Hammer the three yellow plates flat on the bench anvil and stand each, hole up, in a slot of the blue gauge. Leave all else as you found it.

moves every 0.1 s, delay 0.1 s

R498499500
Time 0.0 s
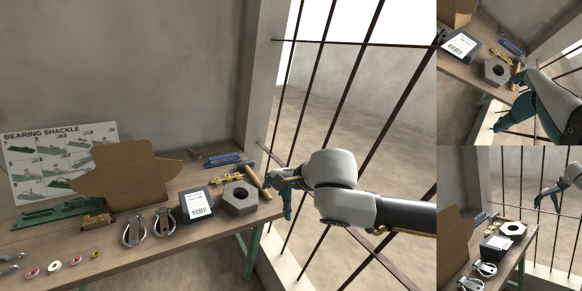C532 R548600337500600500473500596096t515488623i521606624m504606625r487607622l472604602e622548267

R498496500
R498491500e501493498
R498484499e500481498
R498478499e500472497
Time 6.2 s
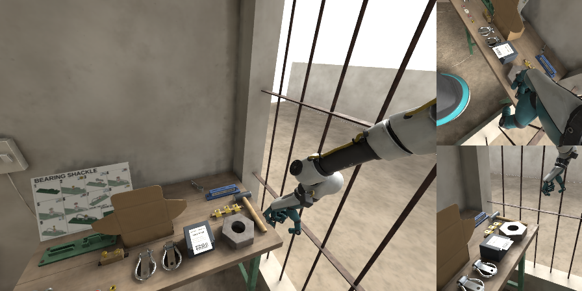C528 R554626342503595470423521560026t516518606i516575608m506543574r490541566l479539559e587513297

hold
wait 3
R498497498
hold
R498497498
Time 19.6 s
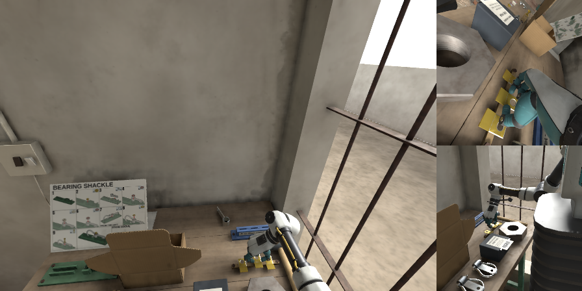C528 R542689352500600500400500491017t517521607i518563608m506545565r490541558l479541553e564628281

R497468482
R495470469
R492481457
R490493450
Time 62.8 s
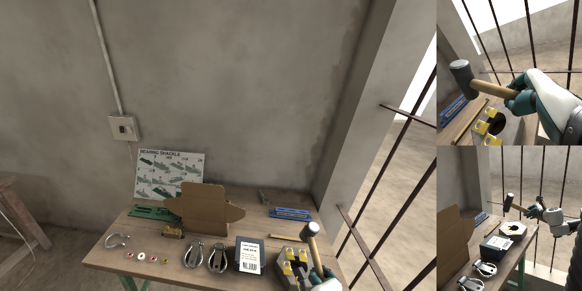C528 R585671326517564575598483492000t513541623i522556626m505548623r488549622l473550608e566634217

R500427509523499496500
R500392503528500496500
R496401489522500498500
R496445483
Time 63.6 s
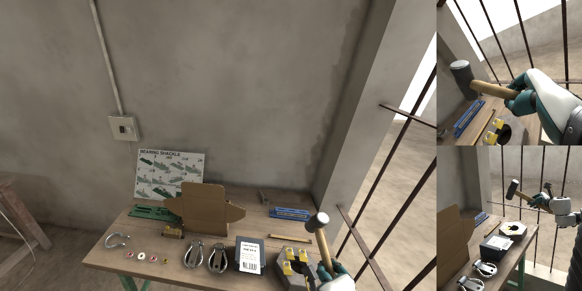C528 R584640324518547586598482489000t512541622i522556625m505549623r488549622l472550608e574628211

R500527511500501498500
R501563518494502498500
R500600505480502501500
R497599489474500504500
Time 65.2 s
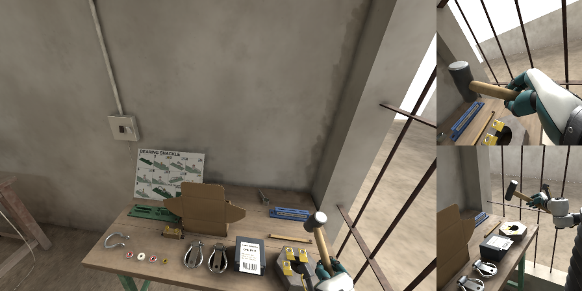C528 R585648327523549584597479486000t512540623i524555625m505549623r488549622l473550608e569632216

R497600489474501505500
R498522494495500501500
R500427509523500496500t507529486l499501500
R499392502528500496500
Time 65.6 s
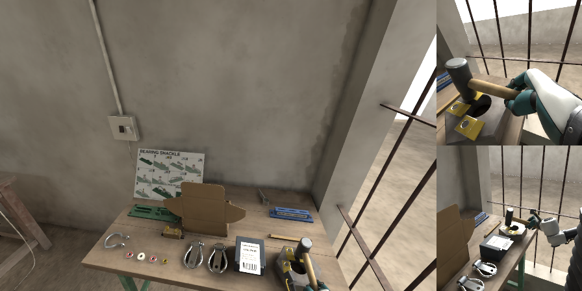C528 R585675326522567571597479490000t511540623i524554625m505549623r488549622l474550609e564635218

R496402488521500498500
R496446483510500499500
R497476493
hold
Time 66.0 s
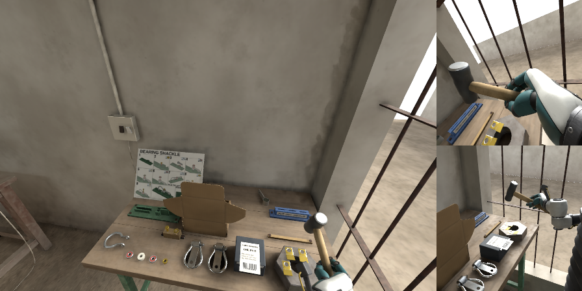C528 R585640325524547585596479485000t511539623i524555625m505549623r488549622l472551609e571631213

Rt509529486l502500500
hold
R499513506502501499500
R501544516499502500500
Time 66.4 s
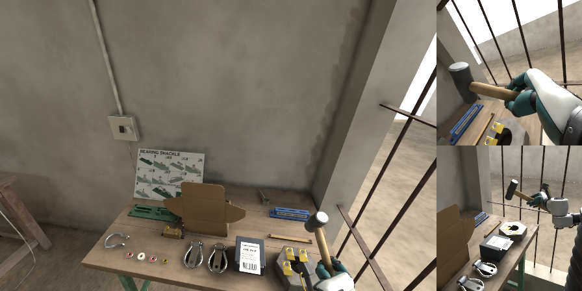C528 R585640324524547585596478485000t511539623i524555625m505549623r488549622l473551609e571630213

R501581512488502501500
R498610495474501504500
R497569489
R499469503511500499500
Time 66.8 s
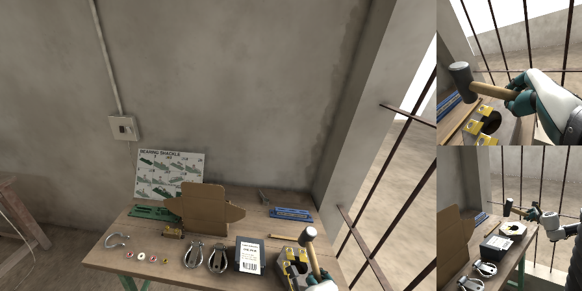C528 R585671327525563573596477487000t511539623i524555625m505549623r488549622l474551609e564635219

R500404507527500496500t506527488l499500500
R497390495526500496500
R496424482515500498500
R497462488
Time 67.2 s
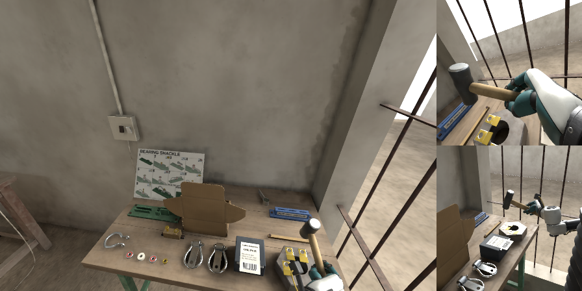C528 R585648327527549583596477483000t510538623i524555626m505548623r488549622l473551609e568633216

R498487497
R498495501t508530486l502499500
hold
hold
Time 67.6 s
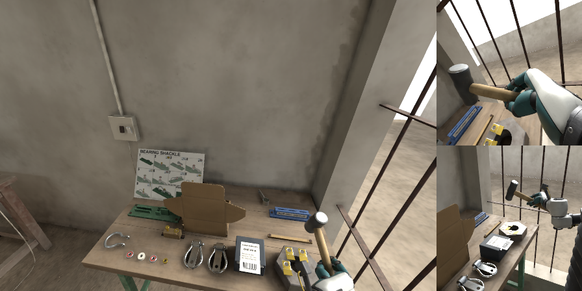C528 R585639325527546585596477482000t509538623i524555626m505548623r488549622l473551609e570631214

R500527510501501500500
R501562517496502501500
R500600505482502504500
R497601490474501505500
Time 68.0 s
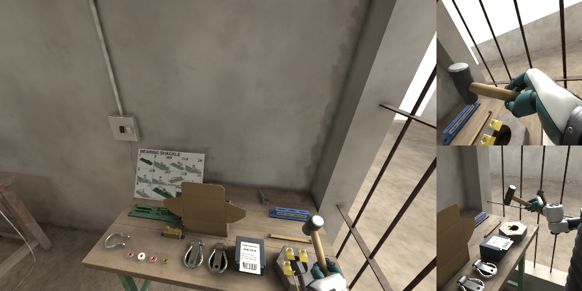C528 R586657329528552581596477482000t510538623i524555626m505549623r488549622l474551609e565635220

R498525494494500502500
R500427509523500497500t509530486l499500500
R500391502528500496500
R496401487522500497500
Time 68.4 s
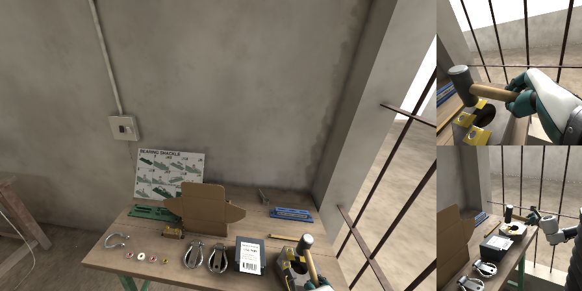C528 R586665328527559576596477484000t508537623i524554625m505548623r488549622l473551609e565635219

R496446482
R497477493
Rl502499500
R499495502
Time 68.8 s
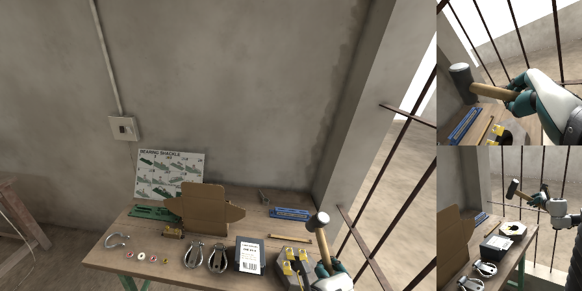C528 R585639325528545585595478480000t509538623i524554625m505549623r488549622l472551609e569632215

R498495501504500499500
hold
hold
R498495499504500500500
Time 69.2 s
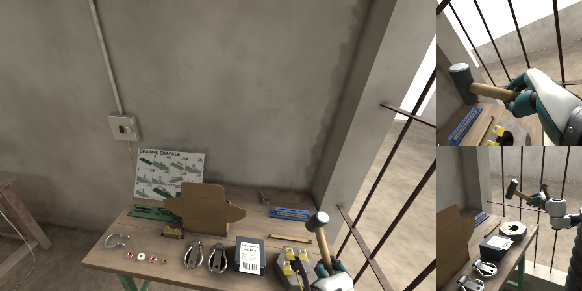C528 R585639325529545585595477480000t509538623i524554625m505549623r488549622l473550609e569632214

hold
R500513505501500500500
R502545515497500500500
R502582512486500502500
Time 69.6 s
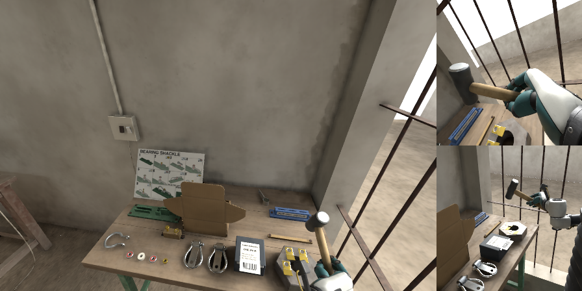C528 R585641326528545585595477480000t510539623i524554625m505549623r488549622l473550609e569632215

R499611495473500505500
R497569489482500504500
R498470502511500499500
R500404506527500496500
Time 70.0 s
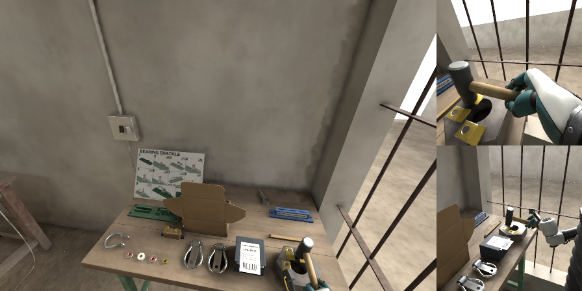C528 R585677326526567570596477486000t511540622i524554625m505549623r488549622l474551609e562635220

R497388496526500496500l499500500
R496424483514500498500
R496463488
R497487497505500499500t509531487l502499499
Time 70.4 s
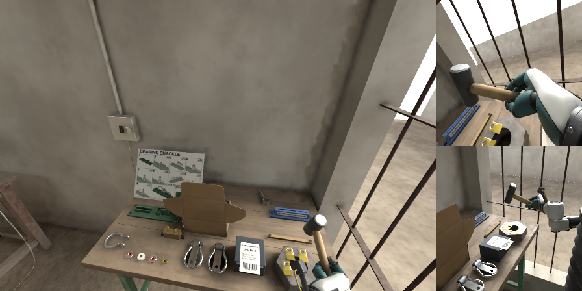C528 R585641325528547584595477481000t509538623i524555626m505548623r488549622l472551609e569632215

hold
hold
R493495502504494500500t509531486l501501500
R487495503504488499500
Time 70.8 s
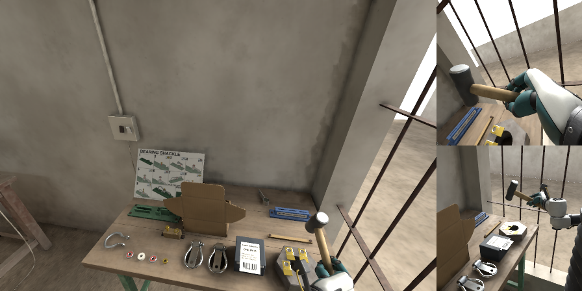C528 R585639325529546584595477480000t508537623i524555626m505548623r488549622l474550608e569632214

R484494503505485499500
R485494502505486499500
R490494501504491500500
R495496500
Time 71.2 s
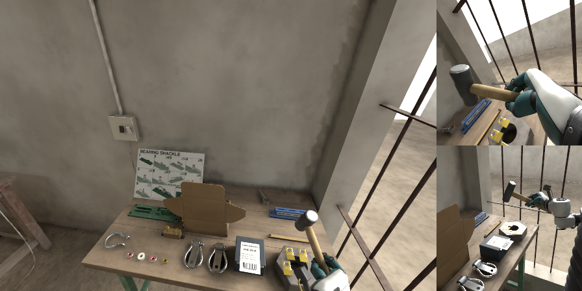C528 R579638327512544589597476499000t508537623i524555626m505549623r488549622l474551608e574628210

hold
hold
hold
hold
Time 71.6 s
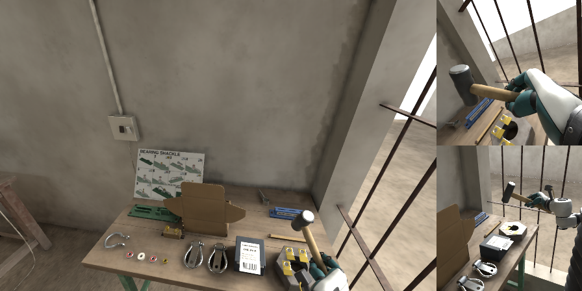C528 R579639327511544589597476500000t508537623i524555626m505549623r488549622l474551608e573628209

hold
R498495500
R497494500
R497495500504500501500
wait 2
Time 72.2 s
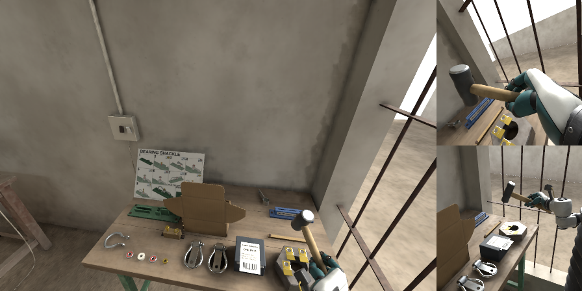C528 R578638327511544589597476500000t508537623i524555626m505549623r488549622l474551608e573628209

R498528509499499501500
R498565516493499502500
R500602504479500501500t507529487i495482492l500501500
R500604490473500500500
